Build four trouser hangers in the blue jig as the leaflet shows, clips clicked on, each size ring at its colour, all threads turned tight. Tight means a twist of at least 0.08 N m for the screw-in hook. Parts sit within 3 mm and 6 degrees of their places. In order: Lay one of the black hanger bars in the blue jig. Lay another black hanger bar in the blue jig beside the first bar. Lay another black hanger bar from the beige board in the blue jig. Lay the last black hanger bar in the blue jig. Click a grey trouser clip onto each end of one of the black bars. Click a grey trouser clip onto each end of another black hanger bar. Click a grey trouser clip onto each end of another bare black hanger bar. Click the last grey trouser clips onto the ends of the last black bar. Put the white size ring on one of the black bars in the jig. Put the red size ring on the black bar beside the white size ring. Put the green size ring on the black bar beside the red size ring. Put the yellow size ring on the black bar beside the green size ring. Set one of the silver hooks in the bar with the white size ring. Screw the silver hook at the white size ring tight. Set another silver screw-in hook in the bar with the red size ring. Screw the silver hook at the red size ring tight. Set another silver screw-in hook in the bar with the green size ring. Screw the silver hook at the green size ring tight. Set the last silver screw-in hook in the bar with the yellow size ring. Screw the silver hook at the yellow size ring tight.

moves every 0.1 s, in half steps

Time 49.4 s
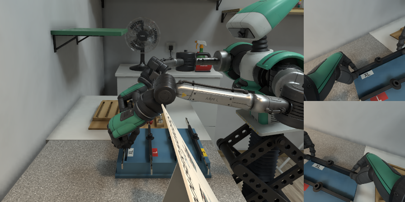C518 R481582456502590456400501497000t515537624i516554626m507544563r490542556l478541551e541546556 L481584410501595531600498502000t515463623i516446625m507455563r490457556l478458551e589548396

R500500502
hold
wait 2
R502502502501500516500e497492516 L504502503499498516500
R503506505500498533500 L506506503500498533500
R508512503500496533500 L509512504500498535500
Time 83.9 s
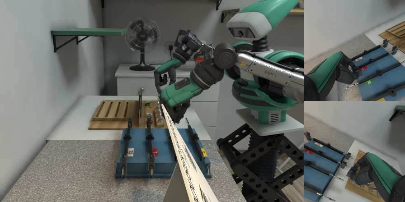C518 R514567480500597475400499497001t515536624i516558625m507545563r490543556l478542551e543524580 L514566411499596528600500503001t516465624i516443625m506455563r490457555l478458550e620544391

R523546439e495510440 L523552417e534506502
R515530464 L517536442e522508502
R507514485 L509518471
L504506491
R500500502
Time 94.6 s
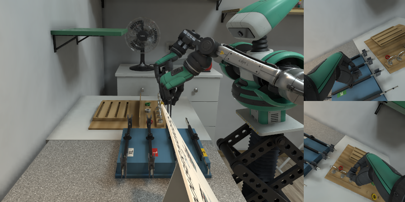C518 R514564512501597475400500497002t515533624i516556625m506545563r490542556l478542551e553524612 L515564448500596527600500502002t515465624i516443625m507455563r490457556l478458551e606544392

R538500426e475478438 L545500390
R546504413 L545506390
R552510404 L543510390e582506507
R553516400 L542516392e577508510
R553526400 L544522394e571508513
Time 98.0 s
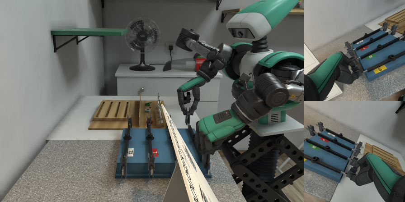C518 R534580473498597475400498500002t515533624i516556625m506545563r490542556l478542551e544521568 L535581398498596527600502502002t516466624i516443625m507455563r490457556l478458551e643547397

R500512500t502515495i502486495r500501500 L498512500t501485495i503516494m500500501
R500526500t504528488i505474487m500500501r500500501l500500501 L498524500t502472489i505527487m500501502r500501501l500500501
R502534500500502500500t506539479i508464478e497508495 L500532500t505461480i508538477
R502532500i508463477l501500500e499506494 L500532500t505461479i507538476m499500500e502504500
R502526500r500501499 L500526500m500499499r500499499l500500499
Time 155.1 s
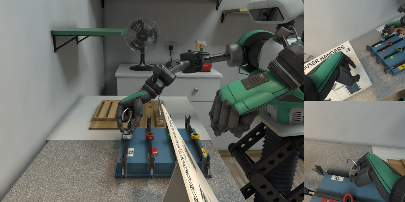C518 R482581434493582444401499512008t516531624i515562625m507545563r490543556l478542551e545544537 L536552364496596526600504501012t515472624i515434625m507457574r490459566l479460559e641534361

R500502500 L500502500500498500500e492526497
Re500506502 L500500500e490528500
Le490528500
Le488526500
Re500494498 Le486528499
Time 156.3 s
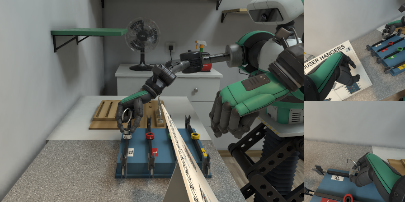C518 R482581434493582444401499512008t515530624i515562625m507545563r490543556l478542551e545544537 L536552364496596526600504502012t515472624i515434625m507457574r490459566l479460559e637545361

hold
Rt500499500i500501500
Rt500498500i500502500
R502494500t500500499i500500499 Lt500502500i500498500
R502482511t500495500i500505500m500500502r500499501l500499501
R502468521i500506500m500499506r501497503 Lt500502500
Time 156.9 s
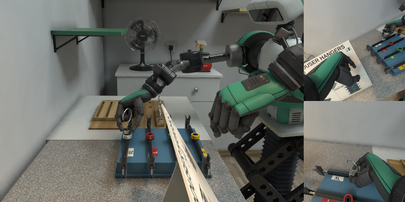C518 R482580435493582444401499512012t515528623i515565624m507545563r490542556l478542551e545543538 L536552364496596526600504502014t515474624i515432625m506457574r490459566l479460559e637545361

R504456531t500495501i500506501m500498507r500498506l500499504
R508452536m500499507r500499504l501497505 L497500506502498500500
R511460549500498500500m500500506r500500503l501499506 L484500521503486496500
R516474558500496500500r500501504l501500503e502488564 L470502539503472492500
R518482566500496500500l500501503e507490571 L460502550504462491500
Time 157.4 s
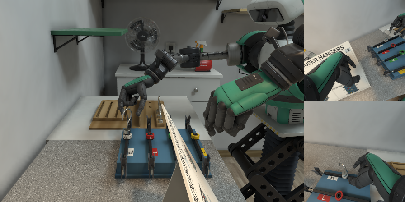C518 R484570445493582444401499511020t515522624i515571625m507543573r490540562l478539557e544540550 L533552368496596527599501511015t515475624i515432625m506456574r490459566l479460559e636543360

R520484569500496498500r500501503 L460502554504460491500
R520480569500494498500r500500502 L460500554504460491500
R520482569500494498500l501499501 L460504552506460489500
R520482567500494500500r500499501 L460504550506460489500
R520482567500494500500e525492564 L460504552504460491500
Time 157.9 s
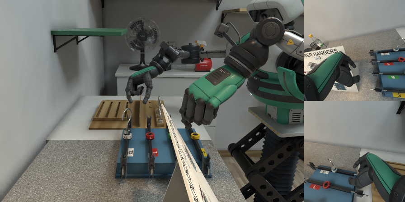C518 R489566463495582443400499507020t515522624i515571625m507544574r490541566l479539560e549539568 L522553381495595530589490545015t515475624i515432625m506456574r490459566l479460559e625535358

R520482567e529488564 L460502552504462491500
R520480569500496500500e531488563 L458502551506462491500
R520480569500494498500 L460502552506460489500
R518482566500494498500 L460504552504460489500
R519480564500494500500 L460502552504460491500
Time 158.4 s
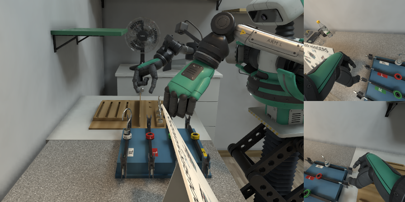C518 R494561480498582443400499503020t515522624i515571625m507544574r490540566l479539560e557537584 L512554394494595531567481572015t515475624i515432625m506456574r490459566l479460559e607525359

R519484564 L460502552504460491500e424454527
R519484562500496500500 L460502552506460491500
R519486562500496498500 L460500552506460491500
R519488562500494498500 L460504552504462489500
R517488562500494500500 L460502552504462489500
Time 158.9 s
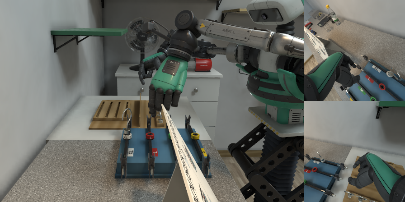C518 R499557496500582443400500499020t515522624i515571625m507544574r490540566l479539560e568536596 L501555407491595531536474589015t515475624i515432625m506456574r490459566l479460559e587515368

R517490562500496500500 L460500552506460491500
R519490562500496500500 L460500552506460491500
R521492563500496500500 L460500552504462491500
R521496565500494500500 L460502552504462489500e438482570
R519502564 L460500550506462491500
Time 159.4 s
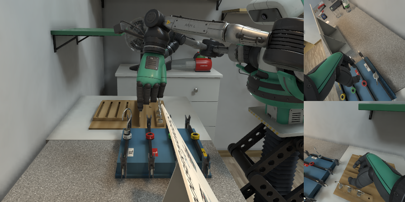C518 R503556511502582443400499496020t515522624i515571625m507544574r490540566l479539560e582535606 L492555419489594531504469595015t515475624i515432625m506456574r490459566l479460559e569510384

R517510564500494498500 L460500550506460491500
R517526560500494498500 L463504548504460491500
R516548556500492500500 L468508543504462491500
R513580541500492500500 L476514532504468491500
R507602528500492500500 L484516521503474492500
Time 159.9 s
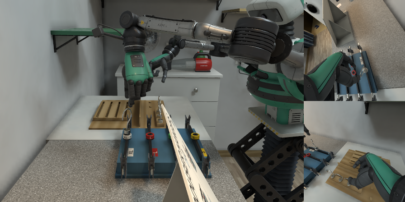C518 R507563526506582444401500490020t515522624i515571625m507544574r490540566l479539560e595535612 L482556431486594531469466589015t515475624i515432625m506456574r490459566l479460559e556511403

R504610513498492500500 L490514510503484496500
R501602504500494500500 L496508501502492500500
R502572498500496500500
R502536498500498500500e496498499 L502500498500500500500
R502512500e498494500
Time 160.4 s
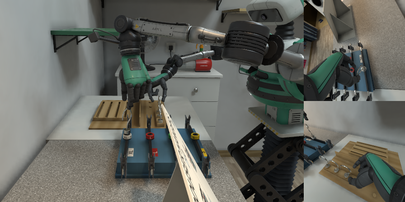C518 R509587529509582443401500484020t515522624i515571625m507544574r490540566l479539560e596538612 L481558433485594531459466585015t515475624i515432625m506456574r490459566l479460559e555513405

R500502502
R500504500
hold
hold
hold
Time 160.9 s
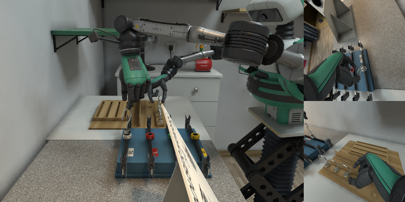C518 R508587529509582443401500484020t515522624i515571625m507544574r490540566l479539560e596538612 L481558433485594531460466585015t515475624i515432625m506456574r490459566l479460559e555513405

L498514500498502500500
L498530500498506500500t500496500i500502500
L498544500t500495499i500503499
L498542500500510500500t501483495i502516495m500500498r500500498l500500499
L496530499500550500500t500498500i500503500m500500501r500501500l500500501e505504483
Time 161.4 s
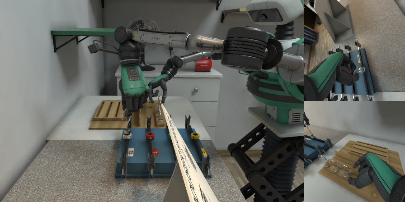C518 R508587529509582443401500484020t515522624i515571625m507544574r490540566l479539560e596538612 L480567433488594531466467588000t515464622i516441623m507457573r490459565l479460559e554516405

L494512499500594500500t501489497i501509498m500500499r500500499l500500499e514494470
L494502499500620500500t500507503i499493503m500500501r500500501l500500501e519494461
L494500501500624500500t501496499i501504499r500500499l500501500
L493498503500626498500t499508502i499494502r500500501
L495500505500626498500t499507501i499495501e516506466
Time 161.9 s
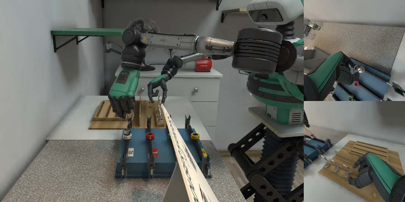C518 R508587529509582443401500484020t515522624i515571625m507544574r490540566l479539560e596538612 L480568433523594525559466573004t516467624i516439625m507457574r490460566l479461559e558516396

L497500506500626500500t498509502i498493502
L499498508502626500500
L499498508502626500500e505518485
L501500508502626500500e499516494
L502500509502626500500t499499499i500501499e496516501
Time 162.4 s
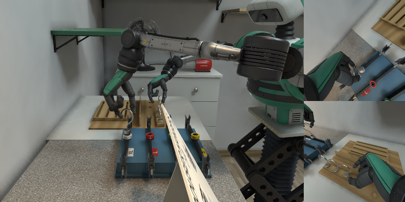C518 R508587529509582443401500484020t515522624i515571625m507544574r490540566l479539560e596538612 L480568434535594495593465490014t515474625i515434626m507456574r490460566l479461559e560519392

L505500507500626500500i500502499e490516510
L505498505500626500500t498498499i500502499
L507500505500626498500t499498499i500502499
L508500503502626498500t500491498i501508498m500500499r500500499l500499499
L508500503502626498500t502483495i503515495m500500497r500500497l501499498
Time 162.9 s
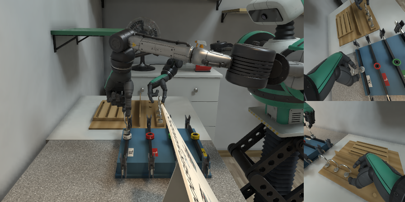C518 R508587529509582443401500484020t515522624i515571625m507544574r490540566l479539560e596538612 L480568434509594466522465409005t515468623i516439624m507456574r490460566l479461559e556524397

L508500499500628500500t503476492i504522492l501500497e479502545
L508498499500612500500m500500497r500500497l501500497e482496541
L502488500500528500500t500491497i501507497m500500497r500500497e495492513
L496480501500436500500t500494498i500505498l500500498e510490481
L494472501500384500500t500499500i499500500m500500499r499500500l501500500e519480463
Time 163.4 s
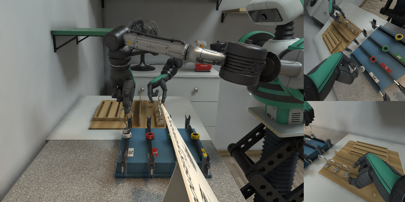C518 R508587529509582443401500484020t515522624i515571625m507544574r490540566l479539560e596538612 L480566435496594465489465407000t516459621i517448622m507456569r491460562l479461555e554524402

L494472499500374500500t499509502i498491503m500500502r500500502l500500502
L492472497500372502500t499516503i498484503m500501504r500499504
L493474495500372502500t499515503i498485503
L495482495500374500500m499500502r500500502l500500502e519476475
L497488493500374500500i500497501m499499502e515472483
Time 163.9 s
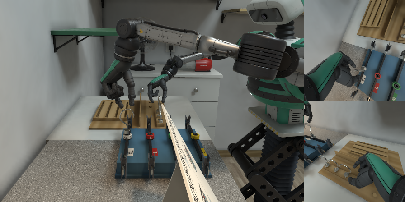C518 R508587529509582443401500484020t515522624i515571625m507544574r490540566l479539560e596538612 L480560434529594481579465450014t515474624i515432626m507457573r490459565l479461557e559518394

L498494491500372500500l500500502e512474492
L499496492500372502500m500500501e506476499
L501500492500374502500e501478508
L503498494500374502500e495480517
L505502495500372500500
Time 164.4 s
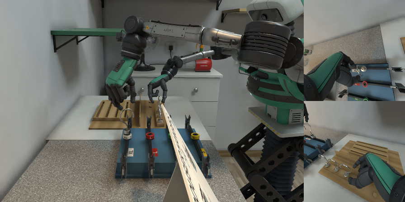C518 R508587529509582443401500484020t515522624i515571625m507544574r490540566l479539560e596538612 L480559433527594520574466558016t515475625i515431626m506457574r490460566l479461559e560513394

L505500497500372500500
L507508495498372500500e483496536
L509518498498382500500t500497500i500505500e481502535
L506532499500424500500t500494499i500507499e486506522
L502544500500476498500t501481495i502519494m500500498r500500498l500500498
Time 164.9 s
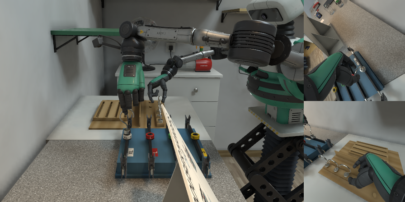C518 R508587529509582443401500484020t515522624i515571625m507544574r490540566l479539560e596538612 L480564433500594533501467594009t515471624i515437625m506457574r490460566l479461559e557512401

L496534499500544498500t500498499i500504499m500499500r499500500l500500501
L494518501500596498500t501490497i502511497m500500498r500500499l500500499
L493504503502622500500t499508503i498491503m500500501r500500501l500500501e519504463
L495500505502626500500r500500501
L495498505500626500500t499508502i498490502
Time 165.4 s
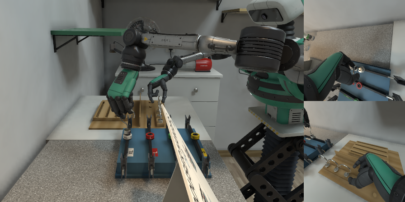C518 R508587529509582443401500484020t515522624i515571625m507544574r490540566l479539560e596538612 L480568433525594524566466567005t516468624i516440625m506456574r490460565l478461559e559515395

L497498508500628500500t499505501i499494501
L499500508502628500500e505518483
L501500508502626500500e501512492
L502500509502626500500i500499500
L503496507502626500500t498499500i500501500
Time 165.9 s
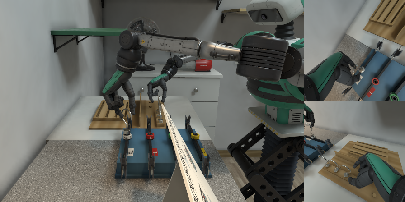C518 R508587529509582443401500484020t515522624i515571625m507544574r490540566l479539560e596538612 L480568434532594484585465461013t515473625i515434626m506456574r490460566l478461559e560519392

L505500507502628500500i500502499
L507500505502628500500t499498499
L508500503500628500500i500502500e479510535
L508500501500626500500t500498499i500501500e476506542
L508498501500626498500i500501500e476504551
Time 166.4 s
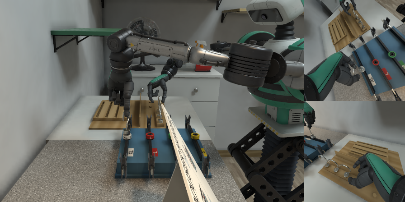C518 R508587529509582443401500484020t515522624i515571625m507544574r490540566l479539560e596538612 L480568434501594465502465406010t515471624i515436625m506456574r490460566l478461559e555524399

L508500499500620498500e481500547
L506498499500578500500e489496528
L502498498500532500500
Lt500498500
hold
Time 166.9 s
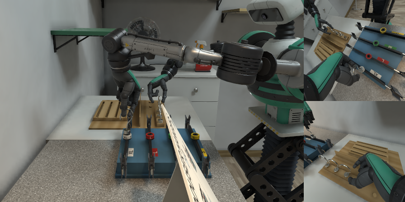C518 R508587529509582443401500484020t515522624i515571625m507544574r490540566l479539560e596538612 L481568434486594468460465415009t515470624i515436625m506457574r490460566l478461559e552524405

L500498500500492500500
L495490503498450500500
L493482503498404502500t500502499i500497500
L491474502498378502500t500505500i500495500
L492472499500374502500e522478459
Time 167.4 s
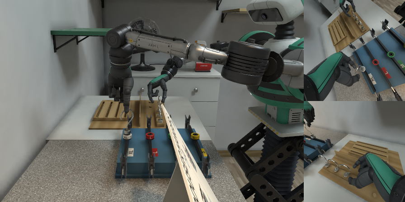C518 R508587529509582443401500484020t515522624i515571625m507544574r490540566l479539560e596538612 L480565435504593464510464407011t515471624i515434625m506456574r490460566l478461559e554523401

L492472499502372502500e523472462
L494478497502372502500e523470466
L495482495500374502500
L497486493500374502500
L499494492500372502500
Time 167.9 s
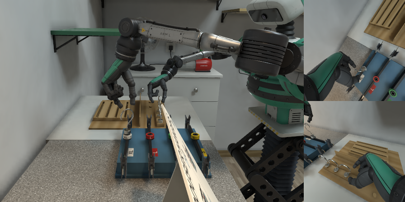C518 R508587529509582443401500484020t515522624i515571625m507544574r490540566l479539560e596538612 L480560434534594491591465479015t515474624i515432625m506456574r490460566l478461559e560516394

L499498492500372502500e506476501
L499500492500374500500e502476511
L503498494500374500500e496478520
L505500495500372500500
L505500495498372502500
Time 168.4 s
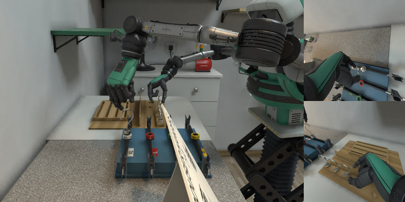C518 R508587529509582443401500484020t515522624i515571625m507544574r490540566l479539560e596539612 L480560433522594526559466573015t515474624i515432625m506456574r490460566l478461559e560511396

L507508495498374502500e483492536
L509518498498382500500t500497500i500502500e483500536
L506532499500422500500t500495499i500504499e483510523
L502546500500476500500t501483495i502516495m500500498r500500498l501500498
L496534499500544500500t500498500i500503500m500500501r500500501l501500500
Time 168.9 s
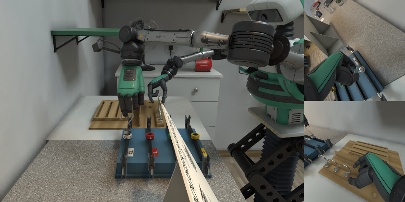C518 R508587529509582443401500484020t515522624i515571625m507544574r490540566l479539560e596538612 L480567433502595533505467594000t515464622i516442623m506457573r490460565l479461559e556513402

L494516501500596498500t501490497i501509497m500500499r500500499l500500499
L493504503500622498500t500507503i499493503m500500501r500500501l500500501e516504466
L495500505502626498500t500498500i500502500m500500499r500500499
L495498507502628500500t500492498i501508498m500500497r500500497l500500498
L497502508502628500500l501500497e509514473
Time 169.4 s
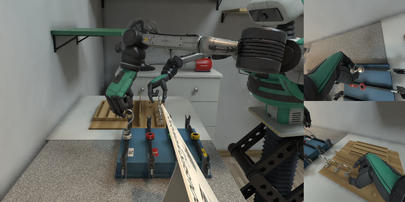C518 R508587529509582443401500484020t515522624i515571625m507544574r490540566l479539560e596538612 L480568434532594514584466542000t516461622i517445623m506457572r490460564l478461558e559516394

L499500508502626500500t500496499i501504499m500500497r500500497e507512483
L501498506502626500500i500499501m500500497r500500497l501499498e502516490
L502498509500626500500t499503501i499497501m500500497l500500498
L502498509500628500500t499503501i499497501m500500497r500499497l500500498
L505498507500628500500t499503501r500499499l500499499
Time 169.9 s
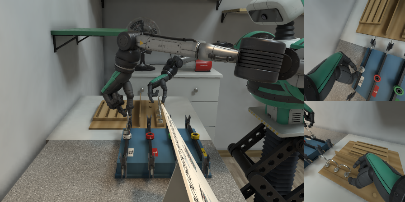C518 R508587529509582443401500484020t515522624i515571625m507544574r490540566l479539560e596538612 L480568434528593477574464443000t516462623i516444624m506456567r490459560l479460554e559520393

L507500505502626498500t499505501i499495501m500500501l500499500e481518527
L508500503502626498500t499505501r500500502l500500501e479510535
L508500501500628498500m500500503l500501502e480506543
L508500499500628500500r500500502
L508496499500612500500t500502500i500498500m500500502r500500502l501500502
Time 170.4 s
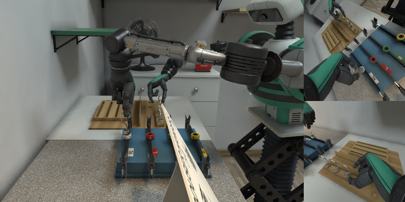C518 R508587529509582443401500484020t515522624i515571625m507544574r490540566l479539560e596538612 L480568435493593465482464408005t515468624i516439625m507456570r490459562l478461556e554523402

L502492500500528500500
L496480501500436500500m500500501
L492474499500384500500t500502500i500498501m500500502r500500501l500500501e517482464
L492472497500374502500t499504501i499496501r500500502l500500502e522474459
L492474497500374502500t499505501i499495501m500500502e525472462
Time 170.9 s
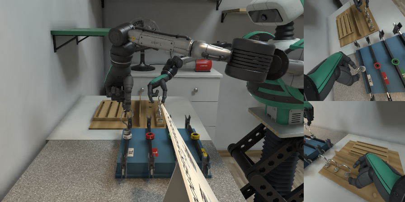C518 R508587529509582443401500484020t515522624i515571625m507544574r490540566l479539560e596538612 L480563434515593467540464416010t515471624i515435625m507456572r490459564l479460558e556521399

L494476497500374502500t500504500i500496500m500500502r500500502e520476469
L495480495500372502500t500503500i500497500l500501501e521474475
L497490493500372500500e515478484
L497490493500372502500e514472492
L499500492500374502500e506476501
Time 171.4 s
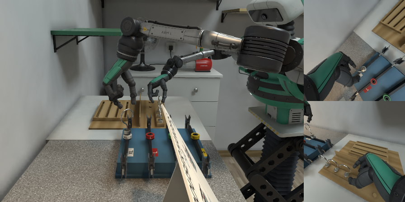C518 R508587529509582443401500484020t515522624i515571625m507544574r490540566l479539560e596538612 L480560434535594498594465500016t515475625i515432625m507456574r490459566l479461560e560515393

L501500492500374502500e502476509
L503498492500374502500e494478519
L505500495500372500500e491482527
L505500495500372500500
L507506497500372500500
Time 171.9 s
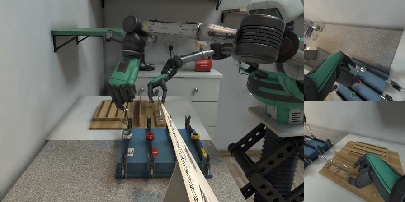C518 R508587529509582443401500484020t515522624i515571625m507544574r490540566l479539560e596538612 L480560433515594530541467585016t515475625i515432625m507456574r490459566l479461560e559510398

L509520498498382500500t500496500i500503500
L504534499498424500500t500494499i500505499
L502544498498468500500t502481495i502517495m500500498r500500498l500499498
L500532498500494500500t500497499i500502499m499500500r499500500l501500500e500506498
Lt501489497i501511497m500500499r500500499l500500499
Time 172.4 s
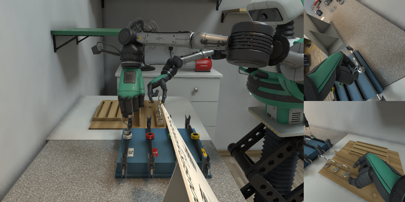C518 R508587529509582443401500484020t515522624i515571625m507544574r490540566l479539560e596538612 L480567433500595533500467594000t516464622i516442623m506456573r490459565l479461559e556513402

Lt499508503i499493503m500500501r500500501l500500501
L502500502t500497499i500503499m500500499r500500499l500500499
Lt499508502i499492502m500500501r500500501l500500501
L500500500
hold
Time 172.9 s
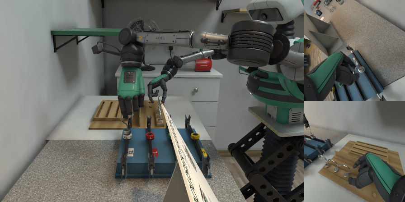C518 R508587529509582443401500484020t515522624i515571625m507544574r490540566l479539560e596538612 L480567433500594533500467594007t515469624i516437625m507456574r490460566l478461560e556512402

L500500500
hold
hold
L496502501500550500500
L494504501502600498500
L494504501502624498500e519502463
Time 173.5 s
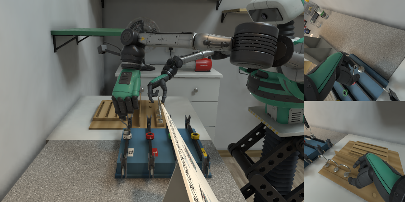C518 R508587529509582443401500484020t515522624i515571625m507544574r490540566l479539560e596538612 L480568433516594530540466585009t515470624i515436625m507456574r490459566l478461560e557513399

L495500503502626500500
L495498507500628500500
L497498508500628500500
L499500508502626500500e505516483
L501500508502626500500e502518490
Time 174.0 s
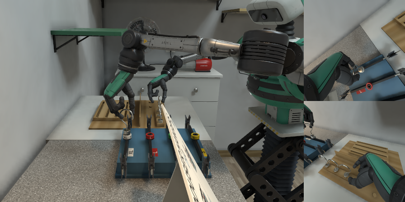C518 R508587529509582443401500484020t515522624i515571625m507544574r490540566l479539560e596538612 L479568434535594499594465501009t515470624i515436625m507456574r490459566l478461560e560517393

L502498509502626500500i499500501e496522499
L503500507500626500500e490526508
L505498507500628500500
L507502505500628500500
L509500504502628498500i500501499e479512535
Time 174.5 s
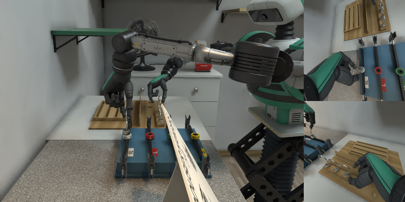C518 R508587529509582443401500484020t515522624i515571625m507544574r490540566l479539560e596538612 L480569435516593468542464417009t515470624i515436626m507456574r490459566l478461560e557522396

L508500501502626498500i500501499e480508541
L508498499500628500500e477504547
L508498499500612500500e482504541
L502490500500528500500e495494513
L496482501500436500500t500502500i500497500
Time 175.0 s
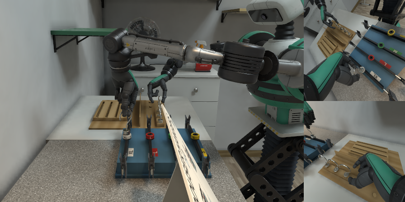C518 R508587529509582443401500484020t515522624i515571625m507544574r490540566l479539560e596538612 L480567435493594465480465409009t515470624i515437625m507456574r490459566l478461560e553523404

L492474499500384500500t500505500i500495500
L492472497500374500500t500504500
L492472497500374502500e523476462
L492476497500374502500e524466468
L495482495500372502500
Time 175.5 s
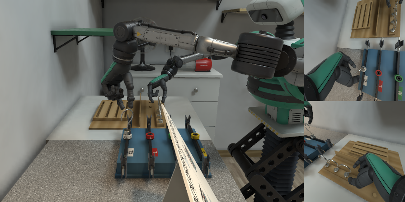C518 R508587529509582443401500484020t515522624i515571625m507544574r490540566l479539560e596538612 L479561434527594477573465441015t515474624i515432625m507456574r490459566l478461560e558518395

L497488493500372500500
L498496491500372500500
L499496492500374502500e506476501
L501498492498374502500e502474511
L503498494500372500500e494478521
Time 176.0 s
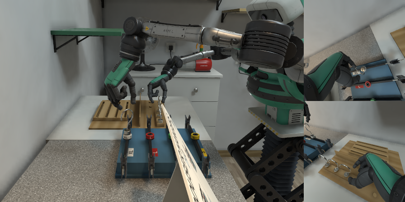C518 R508587529509582443401500484020t515522624i515571625m507544574r490540566l479539560e596538612 L480560433531594513585466540015t515474624i515432625m507456574r490459566l478461560e561512394

L503498494500372500500
L505502495500372500500e488486532
L507508497498374500500
L509518498498382500500t500496500i500502500
L506536499498424500500t500495499i500503499
